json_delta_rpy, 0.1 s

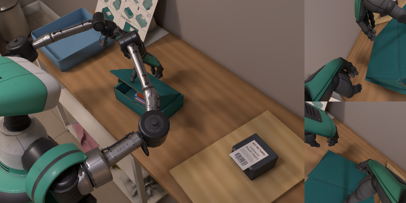R 580 -10 186, -27 5 -96, 95 -17 -27, 94, tips 15 -8 124, 21 102 126, 4 102 126, -12 102 121, -27 100 105. L 661 137 152, 10 0 -100, -70 71 -7, 26, tips 15 -26 125, 21 -67 125, 4 -67 125, -13 -68 122, -27 -69 110. Base. Camera -47 -751 1157, 43 49 -76, 69 -72 -6

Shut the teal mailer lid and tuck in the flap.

{"right": {"position": {"x": -5.0, "y": 0.2, "z": -7.2}, "rotation": {"roll": -0.6, "pitch": -3.1, "yaw": 0.0}}, "left": {"position": {"x": 9.9, "y": -14.6, "z": -3.5}, "rotation": {"roll": 1.5, "pitch": -2.2, "yaw": -7.0}}}
